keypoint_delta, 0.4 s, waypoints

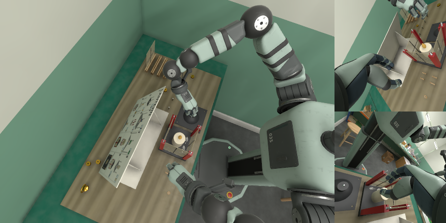R 149 658 283, 12 99 -9, 59 -14 -79, 28, tips 12 19 105, 20 60 106, 5 59 105, -8 34 55. L 87 590 16, -1 100 0, 68 0 -73, 39, tips 13 -14 104, 20 -66 105, 6 -66 105, -8 -34 55. Base. Camera 880, 8 92 38, 100 -8 0

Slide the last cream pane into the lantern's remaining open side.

R477502602510501509471502483t500500500i500500500m500500499r500500500 L501500500502499497496499503t500500500i500500500m500500500r500500500 B500500500
